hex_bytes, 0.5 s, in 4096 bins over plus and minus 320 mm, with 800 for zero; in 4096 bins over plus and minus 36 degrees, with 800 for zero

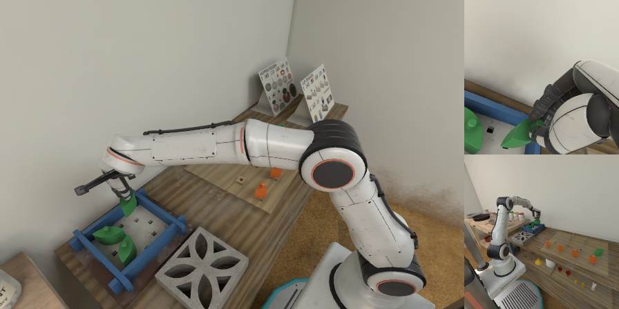R -347 557 489, -5 100 6, -68 -8 73, 4, tips 21 53 177, 34 77 178, 8 79 178, -15 61 79, -31 59 72. Base. Camera 736, 0 63 78, 100 -1 0

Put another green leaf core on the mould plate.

8047D695A7F081D69BFFF800800800800800800800800800800800800800800800800800800
